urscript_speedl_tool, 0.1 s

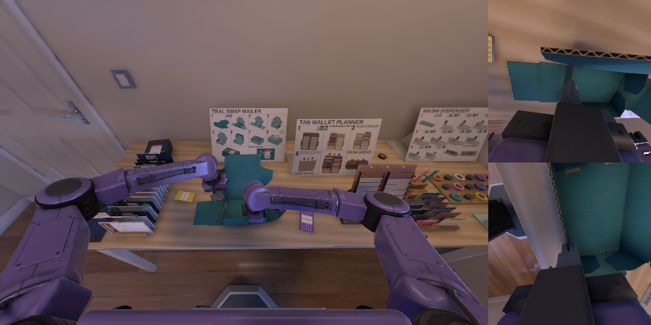R 37 661 280, -1 100 5, -4 -5 100, 2. L -98 634 380, 18 98 2, 98 -18 3, 0. Base. Head 0 48. Camera 714, 0 74 67, 100 0 0

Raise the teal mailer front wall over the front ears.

speedl(in_tool([0.000, 0.000, 0.000, 0.00, 0.00, 0.00]), a=5) # right
rq_move(255) # right
speedl(in_tool([-0.004, 0.000, -0.002, 0.00, 0.00, 0.00]), a=5) # left
rq_move(254) # left
set_base([0.000, 0.000, 0.00])
set_head([0.00, 0.00])
